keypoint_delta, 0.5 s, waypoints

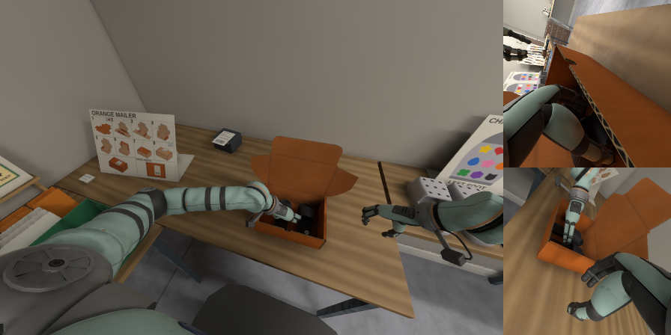R 336 462 208, 0 100 0, -67 0 74, 36, tips 13 15 104, 18 63 105, 3 64 105. L 106 580 305, 11 93 36, -95 0 30, 72, tips 13 4 104, 18 -81 105, 4 -80 105. Base. Camera 1425, -2 72 70, 100 3 0

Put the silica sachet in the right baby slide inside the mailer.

R500500500503500497497500503t500500500i500500500m500499500 L481416504499504485494501501t500497500i500500500m500500500 B500500500
